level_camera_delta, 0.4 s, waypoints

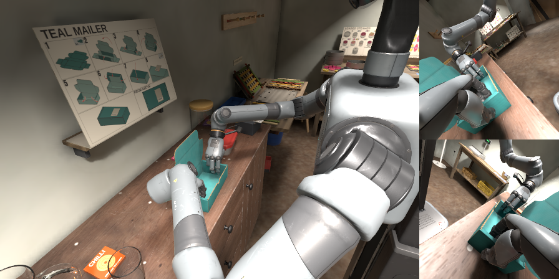R 11 598 788, -2 100 -7, -29 -8 -95, 3, tips 17 33 124, 24 54 124, 6 53 122, -14 44 56. L -64 583 590, 8 98 16, -41 18 -89, 11, tips 17 -39 122, 25 -68 125, 6 -67 124, -14 -42 57. Base. Camera 626, -2 49 87, 100 4 0

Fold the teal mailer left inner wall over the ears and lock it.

R501501504500500500497t505529488i499482491m500486491r500499501 L500500500512500494489t504477489i499516495m500515494r500501501 B500500500
